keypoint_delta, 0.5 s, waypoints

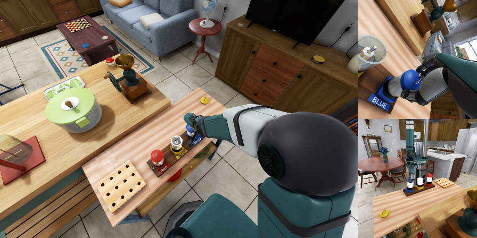R 72 669 392, 23 96 17, -57 -1 82, 43, tips 25 17 124, 22 78 125, 4 72 125. Base. Head 50 57. Camera 805, 0 84 54, 100 0 0

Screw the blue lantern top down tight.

R511501509476505496502505477t503551477i498469491m501482492 B500500500
